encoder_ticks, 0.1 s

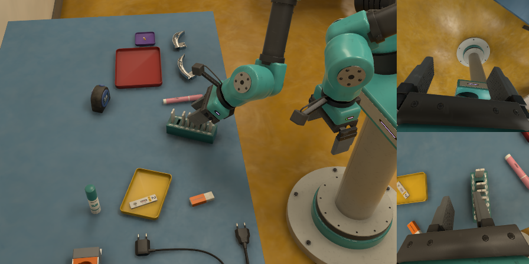R joints -25 52 105 -95 53 -46, 713 -10 126, 60 -38 -71, -55 -84 -1, 36. L joints -11 16 115 -24 56 25, 516 268 269, 0 0 -100, 0 -100 0, 94. Camera 1028 817 1030, -24 -63 -74, -94 35 1
1768,2644,3242,972,2646,1523,36,1924,2226,3352,1777,2687,2337,94

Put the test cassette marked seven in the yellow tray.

1772,2626,3291,979,2674,1571,36,1924,2225,3353,1776,2687,2338,94
